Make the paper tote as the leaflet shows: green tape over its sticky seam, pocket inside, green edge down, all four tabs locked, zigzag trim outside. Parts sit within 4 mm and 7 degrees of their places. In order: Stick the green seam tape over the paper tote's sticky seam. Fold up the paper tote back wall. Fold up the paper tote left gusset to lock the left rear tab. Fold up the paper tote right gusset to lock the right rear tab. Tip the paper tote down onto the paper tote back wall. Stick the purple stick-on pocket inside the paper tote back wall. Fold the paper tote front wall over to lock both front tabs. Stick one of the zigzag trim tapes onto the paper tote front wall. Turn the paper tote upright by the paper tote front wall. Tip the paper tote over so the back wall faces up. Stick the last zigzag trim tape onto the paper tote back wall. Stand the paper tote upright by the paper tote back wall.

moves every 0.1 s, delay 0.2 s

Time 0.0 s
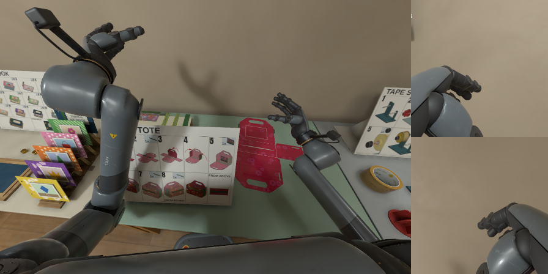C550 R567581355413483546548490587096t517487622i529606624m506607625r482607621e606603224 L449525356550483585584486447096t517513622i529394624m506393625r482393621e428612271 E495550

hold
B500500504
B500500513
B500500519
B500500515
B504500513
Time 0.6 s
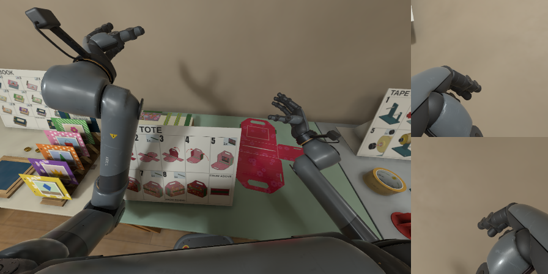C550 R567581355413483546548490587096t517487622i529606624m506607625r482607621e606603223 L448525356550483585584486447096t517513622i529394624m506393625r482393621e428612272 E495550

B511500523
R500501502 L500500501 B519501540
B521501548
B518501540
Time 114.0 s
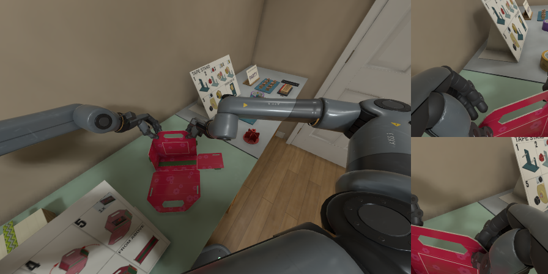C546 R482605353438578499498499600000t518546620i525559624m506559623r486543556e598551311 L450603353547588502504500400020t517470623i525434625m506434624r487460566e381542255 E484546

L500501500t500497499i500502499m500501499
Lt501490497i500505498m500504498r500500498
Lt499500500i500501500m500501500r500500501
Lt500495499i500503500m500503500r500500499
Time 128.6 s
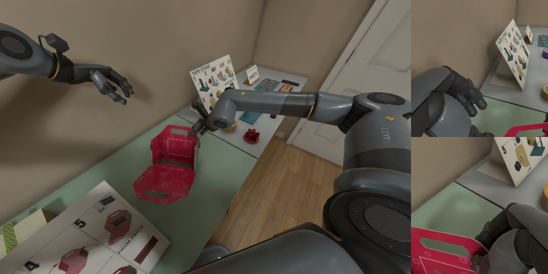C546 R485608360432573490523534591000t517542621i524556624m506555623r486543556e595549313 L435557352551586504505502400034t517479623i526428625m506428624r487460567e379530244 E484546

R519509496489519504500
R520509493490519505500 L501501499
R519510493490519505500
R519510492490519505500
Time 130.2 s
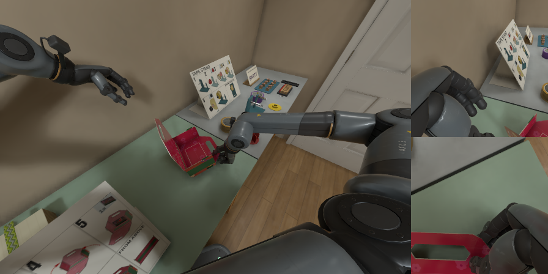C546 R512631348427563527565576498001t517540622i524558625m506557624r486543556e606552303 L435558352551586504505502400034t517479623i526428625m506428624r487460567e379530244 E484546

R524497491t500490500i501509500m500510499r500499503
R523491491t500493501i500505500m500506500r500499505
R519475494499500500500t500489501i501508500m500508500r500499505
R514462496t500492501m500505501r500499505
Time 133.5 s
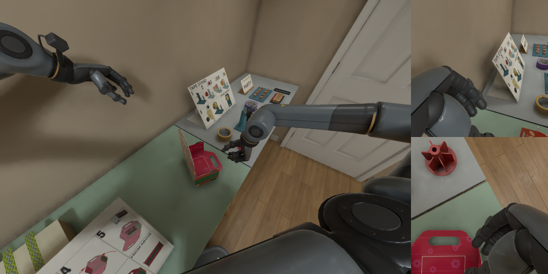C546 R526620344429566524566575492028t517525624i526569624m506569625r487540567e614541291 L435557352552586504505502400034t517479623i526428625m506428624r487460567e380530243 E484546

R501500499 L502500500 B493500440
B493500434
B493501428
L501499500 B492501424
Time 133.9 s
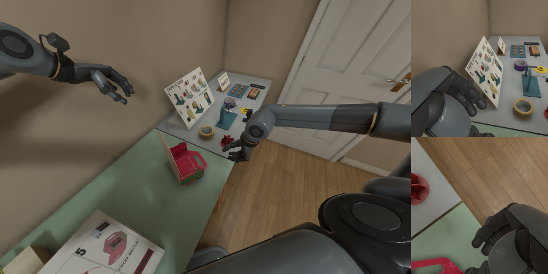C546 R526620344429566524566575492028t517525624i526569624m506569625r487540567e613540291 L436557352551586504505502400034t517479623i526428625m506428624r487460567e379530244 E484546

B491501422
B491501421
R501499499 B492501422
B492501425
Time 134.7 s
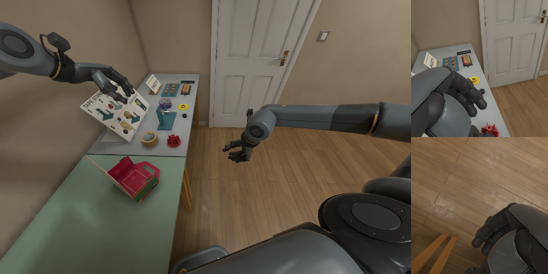C546 R526620344428566524566575492028t517525624i526569624m506569625r487540567e613540291 L436557352551586504505502400034t517479623i526428625m506428624r487460567e379530244 E484546

B495500458
B496500467
R498499500 L498500499 B498500477
B499500487
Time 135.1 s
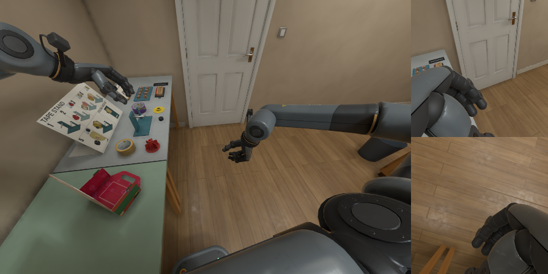C546 R526620344428565524566575492028t517525624i526569624m506569625r487540567e613540291 L436557352551586504505502400034t517479623i526428625m506428624r487460567e379530244 E484546

R498500500 L498500500 B498500499
B493500511
B486500525
L499499496 B478500540
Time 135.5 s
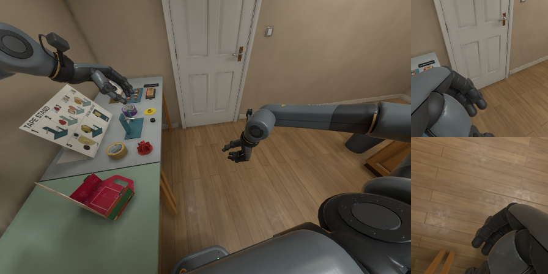C546 R526620344428565524566575492028t517525624i526569624m506569625r487540567e613540291 L435557352551586504505502400034t517479623i526428625m506428624r487460567e379530243 E484546

R499498497 B471499552
L498498495 B465498562
B460497570
R500499499 B457497574
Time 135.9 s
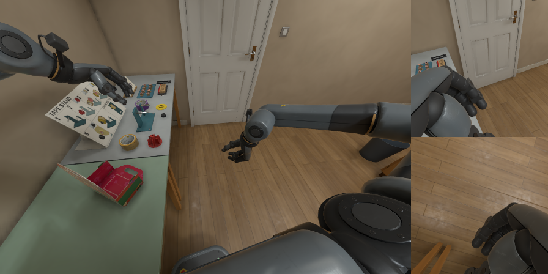C546 R526620343428566524566575491028t517525624i526569624m506569625r487540567e613541291 L435557351551586504505501400034t517479623i526428625m506428624r487460567e379530243 E484546

R500499499501499500500 B455497575
B455497575
R501500499500500500500 B457497573
B459497569
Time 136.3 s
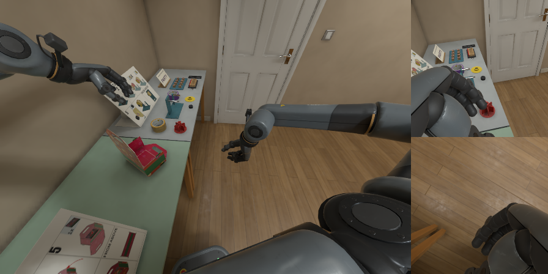C546 R525620344428566524566575492028t517525624i526569624m506569625r487540567e613541292 L435557351552586504505502400034t517479623i526428625m506428624r487460567e379530243 E484546

B463497561
R501500501 L501500501 B469498551
B476498538
R502501502 B484499525
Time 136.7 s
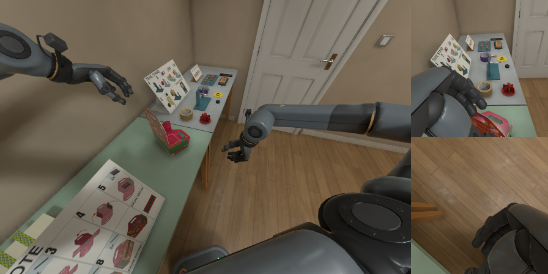C546 R525620344429566524566575492028t517525624i526569624m506569625r487540567e613541293 L435557351552586504505502400034t517479623i526428625m506428624r487460567e379530244 E484546

L502501504 B491499512
R502502502 L502501505
hold
hold
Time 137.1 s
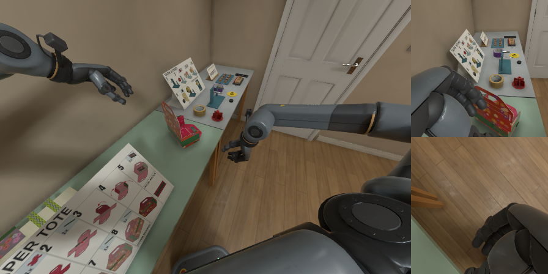C546 R525620344429566524566575492028t517525624i526569624m506569625r487540567e613541293 L435557352552586504505502400034t517479623i526428625m506428624r487460567e379530244 E484546

L500500499
R500499499
hold
hold
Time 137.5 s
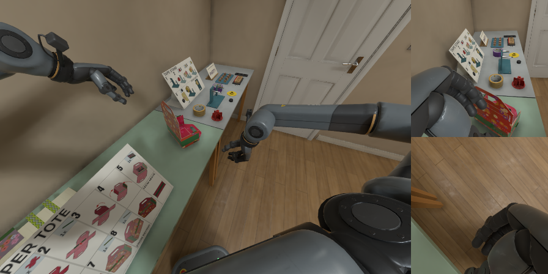C546 R526620343428566524566575492028t517525624i526569624m506569625r487540567e613541291 L435557352551586504505502400034t517479623i526428625m506428624r487460567e379530243 E484546

hold
E502500
E515499
E539498
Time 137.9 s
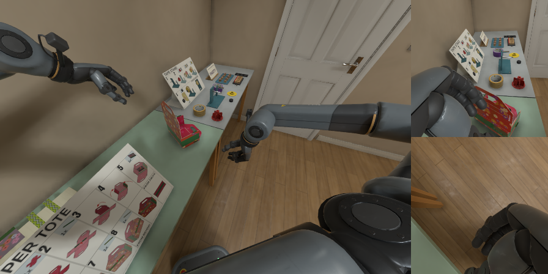C546 R526620344428566524566575492028t517525624i526569624m506569625r487540567e613541291 L435557352551586504505502400034t517479623i526428625m506428624r487460567e379530244 E484546

E570497
E601496
E627495
E645495
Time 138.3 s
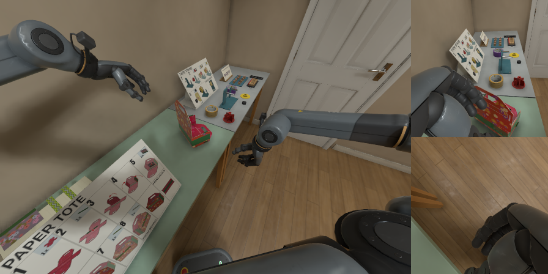C546 R541620339433566534564575483028t517525624i526569624m506569625r487540567e621541275 L453557359551586497491502400034t517479623i526428625m506428624r487460567e382530261 E492546

E654494
E653494
E643495
E623496
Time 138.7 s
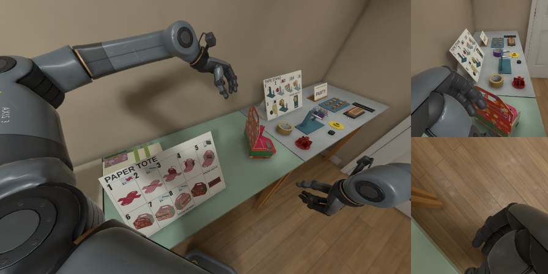C545 R595621298463566566544575450028t517525624i526569624m506569625r487540567e625541200 L534558364541586468437502423034t517479623i526428625m506428624r487460567e419530322 E526544

E595496
E561497
hold
hold
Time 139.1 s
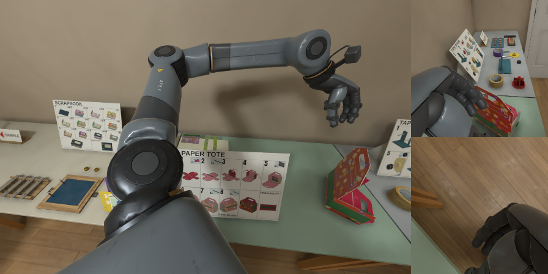C543 R617621236504566575510575434028t517525624i526569624m506569625r487540567e590542138 L601558325517586451405502469034t517479623i526428625m506428624r487460567e482531351 E559543

hold
hold
hold
hold
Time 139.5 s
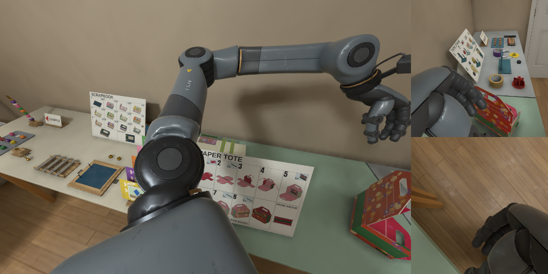C543 R617621223513566574503575434028t517525624i526569624m506569625r487540567e579542129 L611558314512586450402502480034t517479623i526428625m506428624r487460567e495531353 E565543

hold
Le501505501
Le503513503
Le505519504
Le507520503
L500500500e506523503
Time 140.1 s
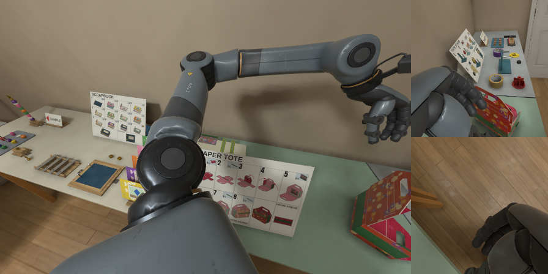C543 R617621223513566574503575434028t517525624i526569624m506569625r487540567e579542129 L611558314512586450402502480034t517479623i526428625m506428624r487460567e496534353 E565543

L500500499e508524502
Le509525501
L500500499e510526500
Le511525499
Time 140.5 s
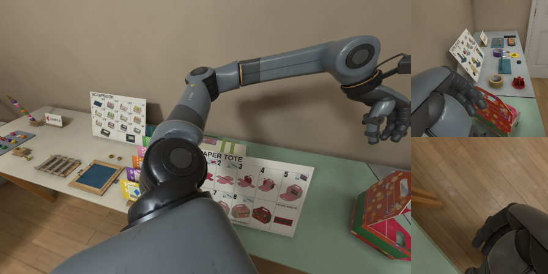C543 R617621223513566574503575434028t517525624i526569624m506569625r487540567e579542129 L611558314512586450402502480034t517479623i526428625m506428624r487460567e499544354 E565543

Re500502500 Le512526497
Le514529495
Le516529493
Le511523494
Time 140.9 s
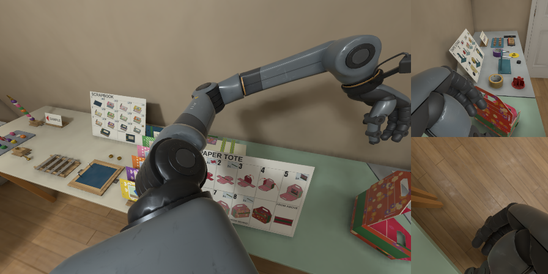C543 R617621223513566574503575434028t517525624i526569624m506569625r487540567e579542129 L611558313512586450402502480034t517479623i526428625m506428624r487460567e503555354 E565543

hold
hold
hold
hold
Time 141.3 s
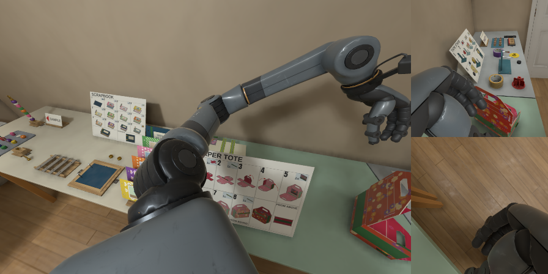C543 R617621223513566574503575434028t517525624i526569624m506569625r487540567e579542129 L611558314512586450402502479034t517479623i526428625m506428624r487460567e508564352 E565543

L498501503i500499500
L488507517501495502500t500501500i500498500m500499500
L476513532501490504500t500502500i500497500m500498500
L469515540501489505500i500498500e461499508
L468516541502488505500t500503500i500498500m500497500e462500505
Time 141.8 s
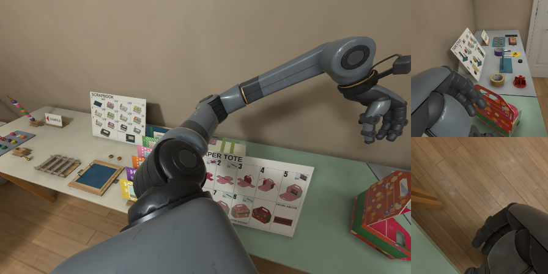C543 R617622223513566574503575434028t517525624i526569624m506569625r487540567e579542129 L608560317512586451403500476035t517479623i526427625m506427624r487460567e504564353 E565543

L470516540502488505500m500498500e463497503
L472517539502488506500t500503500i500498500m500498500e462492502
L472517538501489506500
L471516538501489505500t500502500i500498500m500498500
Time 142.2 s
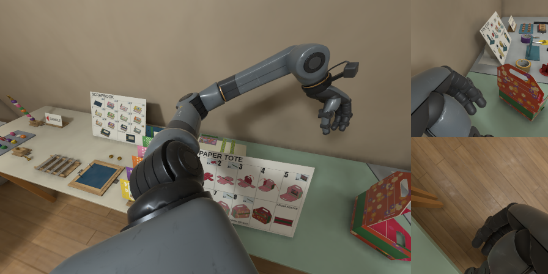C543 R617621223513566574503575434028t517525624i526569624m506569625r487540567e579542128 L595567334515588455409495459041t517482623i526425625m506424624r487460567e487564355 E565543

L470517539502488505500
L469518538502488505500t500502500i500498500m500497500
L469520536502488506500i500498500m500498500e470493493
Re500501499 L468521535502488506500t500502500i500498500m500498500e473496493
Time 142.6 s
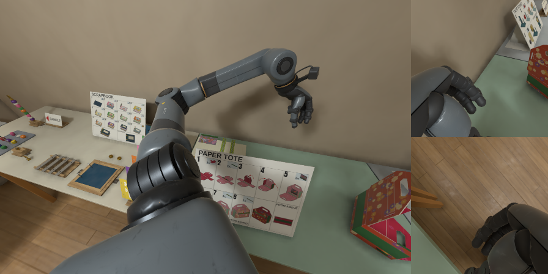C543 R617621223513566574503575434028t517525624i526569624m506569625r487540567e579542128 L582574352516590459418489443045t517484623i526423625m506422625r487460567e471559354 E565543

L468521534502488505500t500502500i500498500e476498492
L468522533501489505500t500503500i500498500m500498500e478501492
L466524532501491507500i500498500e482504493
Re500497501 L466525532500493508500t500502500i500498500m500498500
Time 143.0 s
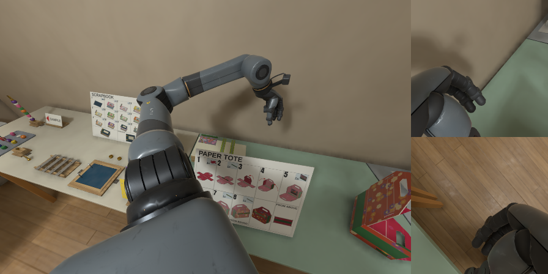C543 R617622223513566574503575434028t517525624i526569624m506569625r487540567e579543128 L568584368516592465431485429049t517486623i527420625m506420625r487460567e458557351 E565543

L466526530500494508500t500502500i500498500
L467526528500494508500t500502500i500498500m500498500
L466527527500494508500i500498500m500498500
L465528525500494507500t500502500i500498500m500498500
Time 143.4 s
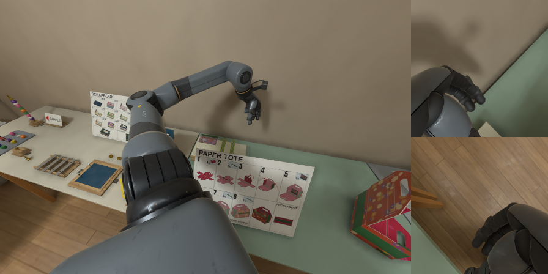C543 R617621223513566574503575434028t517525624i526569624m506569625r487540567e579541129 L553594382510594466442478421054t517488623i527418625m506418625r487460567e451559348 E565543

L465529524500494507500i500498500m500498500
L465529524499494507500t500502500i500498500m500498500
L464530524499494508500t500502500i500498500m500498500
L464530523500494508500t500502500i500498500m500498500
